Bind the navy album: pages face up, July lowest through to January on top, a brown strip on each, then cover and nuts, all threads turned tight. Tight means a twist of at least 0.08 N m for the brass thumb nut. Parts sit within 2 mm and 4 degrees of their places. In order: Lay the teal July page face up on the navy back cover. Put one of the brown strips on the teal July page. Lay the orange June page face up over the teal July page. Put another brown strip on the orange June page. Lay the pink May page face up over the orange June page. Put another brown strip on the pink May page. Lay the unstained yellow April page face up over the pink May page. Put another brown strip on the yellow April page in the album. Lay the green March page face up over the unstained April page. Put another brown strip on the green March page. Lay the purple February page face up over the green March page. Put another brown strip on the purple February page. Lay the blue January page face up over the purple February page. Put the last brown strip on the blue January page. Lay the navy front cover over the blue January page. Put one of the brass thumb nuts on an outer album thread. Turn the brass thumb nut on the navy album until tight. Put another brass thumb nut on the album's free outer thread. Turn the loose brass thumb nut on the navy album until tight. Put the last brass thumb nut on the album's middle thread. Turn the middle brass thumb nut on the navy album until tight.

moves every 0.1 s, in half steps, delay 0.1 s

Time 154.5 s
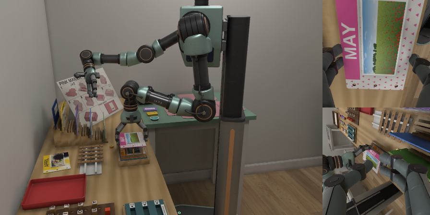C519 R417603608527560425466579551010t500486646i512513647m488513646e481561653 L466642556499600505598500519105t500563646i512440647m488440647e544600542

L500504500
L502506499
L503506501
L503506501
L503506501
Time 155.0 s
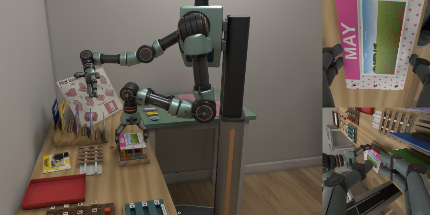C519 R417603608527560425466579551010t500486646i512513647m488513646e481561653 L466643556499600508598500519105t500563646i512440647m488440647e544600539

L502504499
hold
hold
hold
L502504499
L502512499502500499500
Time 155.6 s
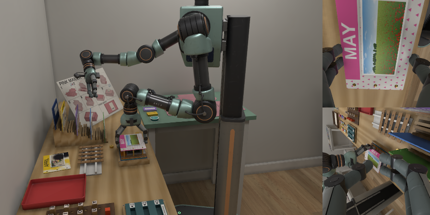C519 R417603608527560425466579551010t500486646i512513647m488513646e481561653 L466645556499600508598500519105t500563646i512440647m488440647e545600539

L502520499
L502526499
L503528501
L503526501
L503516501
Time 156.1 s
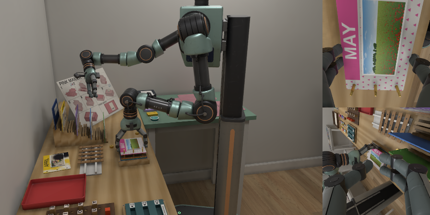C519 R417603608527560425466579551010t500486646i512513647m488513646e481561653 L466650556499600509598499519105t500563646i512440647m488440647e545600538

hold
hold
hold
Lt500496501i500504501m500504501
Lt500501500i500500501m500500501
Lt500501500i500498500m500498500
